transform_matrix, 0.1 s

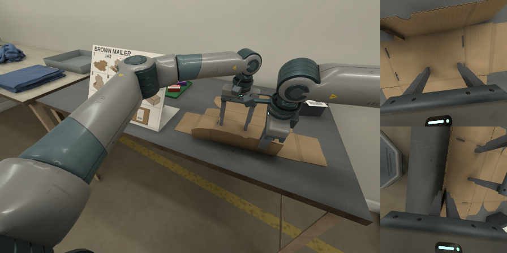R 577 -66 53, 27 0 -96, 96 0 27, 13. L 695 43 15, 0 0 -100, -1 100 0, 90. Base. Head 20 39. Camera 133 30 437, 73 27 -63, 35 -94 0
right matrix: -0.003 0.962 0.274 0.577 1.000 0.002 0.003 -0.066 0.003 0.274 -0.962 0.053; gripper: 0.013
left matrix: -1.000 -0.007 0.004 0.695 -0.007 1.000 -0.001 0.043 -0.004 -0.001 -1.000 0.015; gripper: 0.090
base: 0.000 0.000 0.000
head: 0.357 0.681

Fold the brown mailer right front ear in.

right matrix: -0.003 0.962 0.275 0.583 1.000 0.002 0.005 -0.075 0.004 0.275 -0.962 0.063; gripper: 0.024
left matrix: -1.000 -0.005 -0.002 0.695 -0.005 1.000 -0.004 0.044 0.002 -0.004 -1.000 0.003
